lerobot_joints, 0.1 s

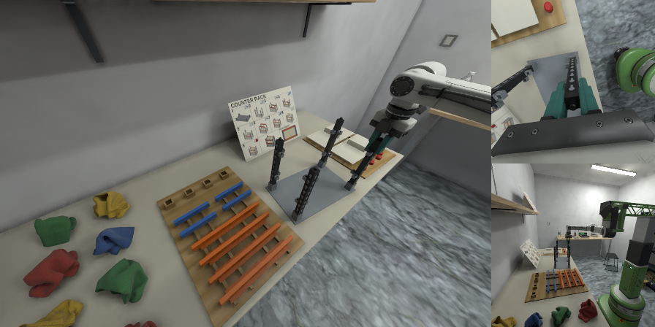R joints 102 88 -89 97 87 -91 -87, 608 -504 233, 0 0 -100, -99 15 0, 24. Torso joints 489. Base. Head -37 43. Camera 508 145 595, 58 -44 -68, -60 -80 0
{"j1.pos": 102.0, "j2.pos": 87.6, "j3.pos": -89.5, "j4.pos": 96.6, "j5.pos": 87.4, "j6.pos": -90.7, "j7.pos": -86.7, "grip.pos": 25, "t1.pos": 488.8, "forward.pos": 0.0, "left.pos": 0.0, "turn_left.pos": 0.0, "pan.pos": -37.2, "tilt.pos": 43.0}

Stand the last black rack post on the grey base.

{"j1.pos": 102.0, "j2.pos": 87.6, "j3.pos": -89.5, "j4.pos": 96.5, "j5.pos": 87.5, "j6.pos": -90.7, "j7.pos": -86.7, "grip.pos": 36, "t1.pos": 488.7, "forward.pos": 0.0, "left.pos": 0.0, "turn_left.pos": 0.0, "pan.pos": -37.3, "tilt.pos": 42.8}
